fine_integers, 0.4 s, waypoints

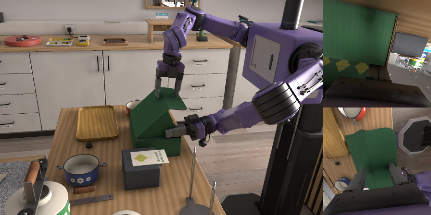R 513 18 199, 9 0 -100, -99 -5 -9, 66. L 525 142 99, 99 4 -14, -4 100 1, 6. Base. Camera 705 1001 603, -16 -89 -42, -99 16 3
51250,1819,19871,-22232,21228,-1021,6552,52490,14202,9889,-270,17063,312,610,0,0,0

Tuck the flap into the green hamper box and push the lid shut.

53447,1842,16229,-21329,20367,-2551,6544,52511,14153,10051,-272,17079,320,379,7,0,0
